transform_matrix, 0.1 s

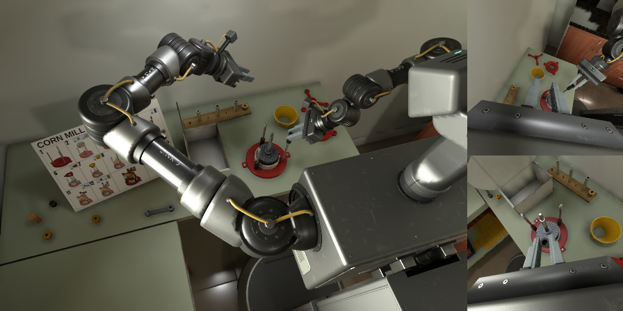R 449 -6 215, 31 53 -79, 87 -50 0, 17. L 583 126 405, 13 -76 -64, -98 -17 0, 23. Base. Camera -78 373 1128, 47 -15 -87, -27 -96 2
right matrix: 0.391 0.868 0.307 0.449 0.683 -0.497 0.535 -0.006 0.617 0.001 -0.787 0.215; gripper: 0.017
left matrix: 0.110 -0.985 0.134 0.583 -0.630 -0.174 -0.757 0.126 0.769 -0.001 -0.639 0.405; gripper: 0.023
base: 0.000 0.000 0.000

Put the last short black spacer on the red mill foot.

right matrix: 0.391 0.868 0.307 0.450 0.684 -0.497 0.535 -0.006 0.616 0.000 -0.787 0.202; gripper: 0.008
